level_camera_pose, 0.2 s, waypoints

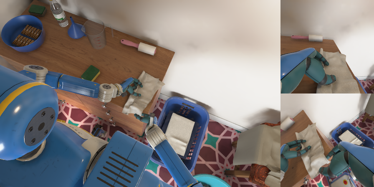R 15 947 255, -72 47 51, 66 70 29, 19, tips 15 23 124, 15 71 125, 7 44 74. L 17 977 407, 71 68 -17, -19 -4 -98, 25, tips 15 -19 124, 15 -73 125, 6 -44 75. Base. Camera 1791, 2 93 37, 100 -2 0
R504737314428547551566570529019t500500500i500500500m500500500 L504744352571568483481496402025t500500500i500500500m500500500 B500500500

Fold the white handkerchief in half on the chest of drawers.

R506735312427547550565569530020i500500501m500500499 L504746352571569482481494402027i497494500
